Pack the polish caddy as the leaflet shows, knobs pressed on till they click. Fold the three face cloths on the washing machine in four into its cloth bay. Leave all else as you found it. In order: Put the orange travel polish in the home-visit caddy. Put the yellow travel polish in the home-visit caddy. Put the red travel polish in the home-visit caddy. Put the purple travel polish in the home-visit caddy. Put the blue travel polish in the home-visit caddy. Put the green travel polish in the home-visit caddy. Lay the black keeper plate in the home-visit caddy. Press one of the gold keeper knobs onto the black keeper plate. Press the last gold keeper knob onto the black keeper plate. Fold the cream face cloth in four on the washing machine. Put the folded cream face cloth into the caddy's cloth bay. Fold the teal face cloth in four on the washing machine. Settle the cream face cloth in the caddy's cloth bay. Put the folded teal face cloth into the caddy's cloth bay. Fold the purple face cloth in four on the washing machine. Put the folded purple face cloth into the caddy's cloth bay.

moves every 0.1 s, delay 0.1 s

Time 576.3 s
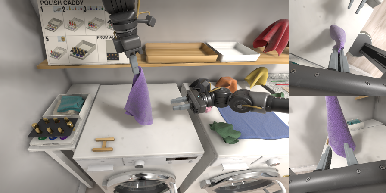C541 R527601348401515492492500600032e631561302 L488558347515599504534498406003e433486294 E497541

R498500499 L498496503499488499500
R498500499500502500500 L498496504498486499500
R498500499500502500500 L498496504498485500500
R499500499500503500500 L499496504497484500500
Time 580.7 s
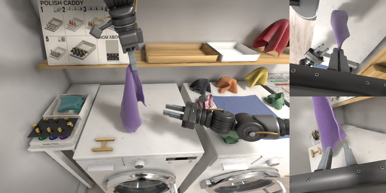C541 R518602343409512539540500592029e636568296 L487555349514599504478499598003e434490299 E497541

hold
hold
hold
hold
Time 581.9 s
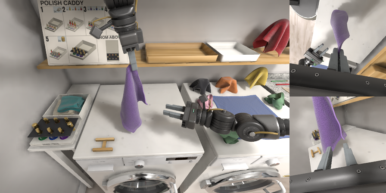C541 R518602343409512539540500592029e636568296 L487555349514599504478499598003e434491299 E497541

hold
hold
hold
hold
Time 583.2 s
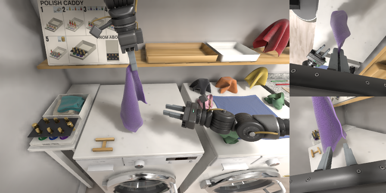C541 R518602343409512539540500592029e636568296 L487555349514599503486499599003e434490298 E497541

L499500498500512500500
L499500497499513500500
L500499497499515500500
L500499497500516500500
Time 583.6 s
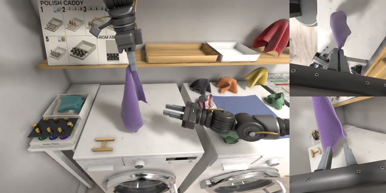C541 R518602343409512539540500592029e636568296 L487555348514599500502499600003e434490298 E497541

L500500497500517500500
L499500496500517500500
L499500497500518500500
L499500496500519500500
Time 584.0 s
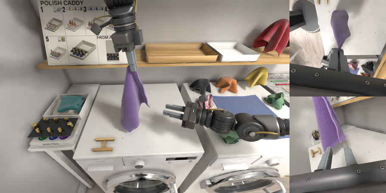C541 R518602343409512539540500592029e636568296 L487555347514599497524500597003e436489297 E497541

L499500496500519500500
L500499496500519500500
L499500497500519500500
L499500497500519500500
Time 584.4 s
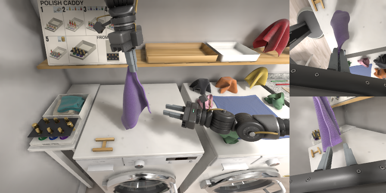C541 R518602343409512539540500592029e636568296 L487555345513599493548500588003e437487295 E497541

L499500497500519500500
L499499496500519500500
L499500496500519500500
L499500496500518500500
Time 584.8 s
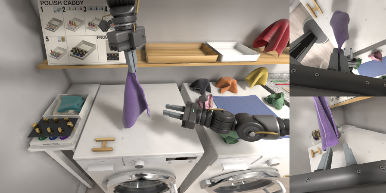C541 R518602343409512539540500592029e636568296 L486555344511599490569500572003e440486294 E497541

L499500497500517500500
L499499497500516500500
L499500497500515500500
L499500498500514500500
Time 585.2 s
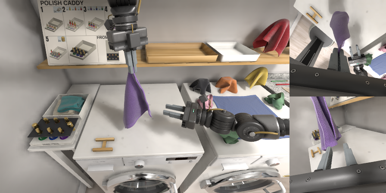C541 R518602343409512539540500592029e636568296 L486555343508599488584500554003e443485292 E497541

L499500498500513500500
L499499498500511500500
L499500498500510500500
L499500498500509500500
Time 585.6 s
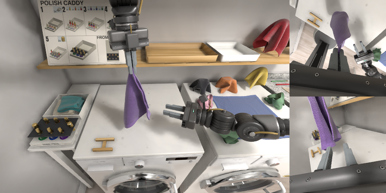C541 R518602343409512539540500592029e636568296 L486555342506599487592500538003e444484290 E497541

L499500499500507500500
L499500499500506500500
L500500499500504500500
L500500499500503500500
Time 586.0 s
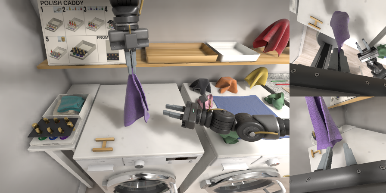C541 R518602343409512539540500592029e636568296 L485555342504599486596500528003e445483290 E497541

hold
hold
hold
hold
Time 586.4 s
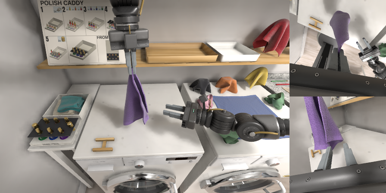C541 R518602343409512539540500592029e636568296 L486555342504599486597500526003e446483289 E497541

hold
hold
L500499500499499500500
L500499500498497499500
L500500500498496499500
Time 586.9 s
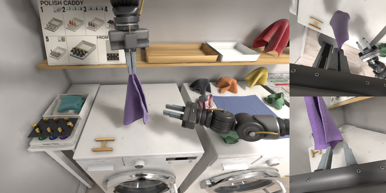C541 R518602343409512539540500592029e636568296 L486555342504599486596500527003e446483289 E497541

L500500500497495498500
L501500499497494498500
L501499499496492498500
L501499500495491498500
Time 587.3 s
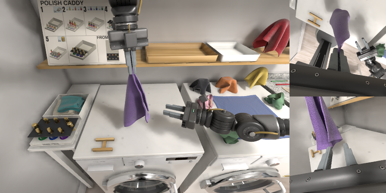C541 R518602343409512539540500592029e636568296 L486555342507598482594499533003e444485291 E497541

L500499500495491497500
L501500500495491497500
L501500500495490497500
L501500500494489497500
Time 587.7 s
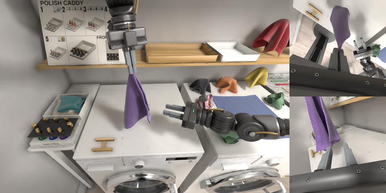C541 R518602343409512539540500592029e636568296 L486555341513596477590498544003e442487294 E497541

L501499500495490497500
L501499500495490497500
L501499500495491498500
L501499500496492498500e490503504
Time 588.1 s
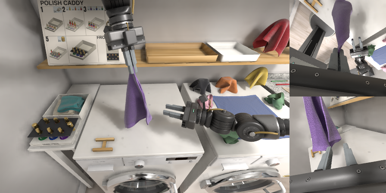C541 R518602343409512539540500592029e636568296 L487555342520594473582499557003e438489297 E497541

L501499500497494498500
L500500499497495498500
L500500499498496499500
L500500500
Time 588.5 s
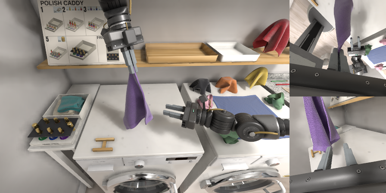C541 R518602343409512539540500592029e636568296 L487555342525592470577500564003e435491299 E497541

L500499500500499500500
hold
hold
L500500500
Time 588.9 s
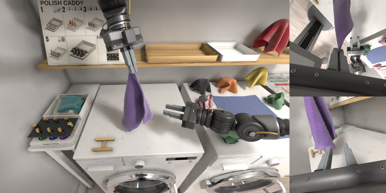C541 R518602343409512539540500592029e636568296 L487555342526592470576500565003e434491299 E497541

hold
hold
hold
hold
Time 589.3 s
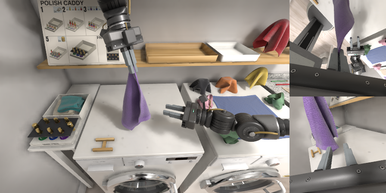C541 R518602343409512539540500592029e636568296 L487555342526592470576500565003e434491299 E497541

hold
hold
hold
hold
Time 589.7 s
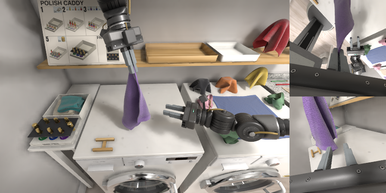C541 R518602343409512539540500592029e636568296 L487555342526592470576500565003e434491299 E497541

hold
hold
hold
hold
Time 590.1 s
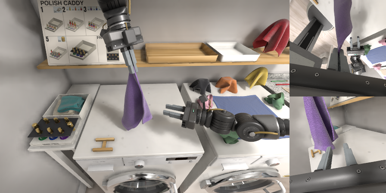C541 R518602343409512539540500592029e636568296 L487555342526592470576500565003e434491299 E497541

hold
hold
hold
hold
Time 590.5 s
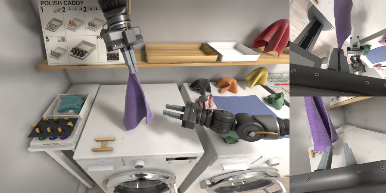C541 R518602343409512539540500592029e636568296 L487555342526592470576500565003e434491299 E497541

hold
hold
hold
hold
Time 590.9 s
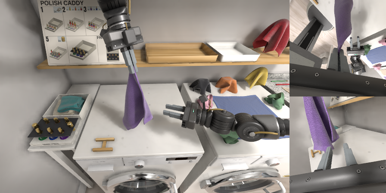C541 R518602343409512539540500592029e636568296 L487555342526592470576500565003e434491299 E497541

hold
hold
hold
hold
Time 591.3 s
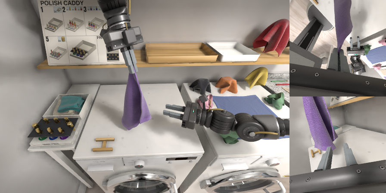C541 R518602343409512539540500592029e636568296 L487555342526592470576500565003e434491299 E497541

hold
hold
hold
hold
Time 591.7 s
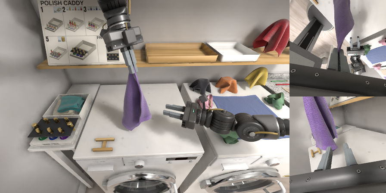C541 R518602343409512539540500592029e636568296 L487555342526592470576500565003e434491299 E497541

hold
hold
R499500501500499500500
R497500502500498500500
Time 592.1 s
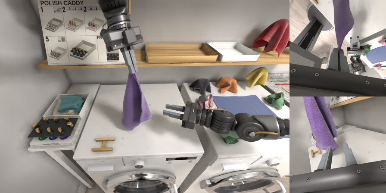C541 R518602343409512539539500592029e636568296 L487555342526592470576500565003e434491299 E497541

R495500504500495500500
R493500505500493500500
R492501507500491500500
R490501508500489500500
